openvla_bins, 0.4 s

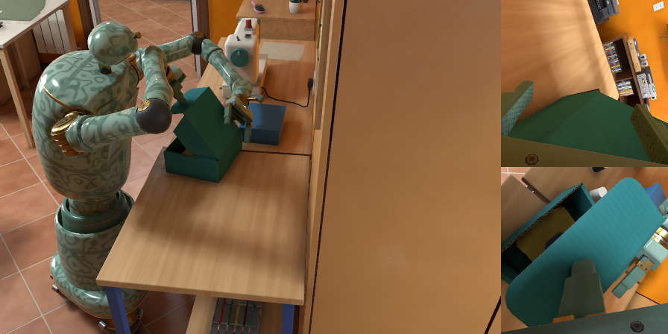R -237 -231 1665, 32 46 83, 58 -79 21, 0. L -47 -130 1743, -5 80 -59, -59 -50 -63, 105. Base. Camera 1026, 0 -82 -58

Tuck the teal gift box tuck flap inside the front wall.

128 128 128 128 128 128 4 125 118 141 149 139 147 243 128 128 128
